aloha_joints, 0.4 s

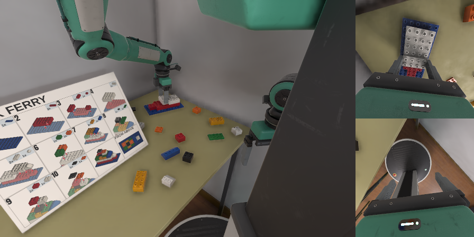R joints -37 16 -40 126 -12 -88 41, 124 -102 108, 0 0 -100, 0 -100 0, 110. L joints 45 18 -70 58 51 -71 -33, 629 159 53, 0 1 -100, -95 -32 0, 62. Torso joints 857. Base. Camera -204 190 491, 82 -11 -56, -12 -99 1
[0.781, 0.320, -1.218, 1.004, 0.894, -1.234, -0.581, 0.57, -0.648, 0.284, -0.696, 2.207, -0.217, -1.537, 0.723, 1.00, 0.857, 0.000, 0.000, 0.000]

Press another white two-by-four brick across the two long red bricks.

[0.780, 0.316, -1.219, 0.996, 0.893, -1.229, -0.584, 0.43, -0.648, 0.284, -0.696, 2.207, -0.217, -1.537, 0.723, 1.00, 0.857, 0.000, 0.000, 0.000]
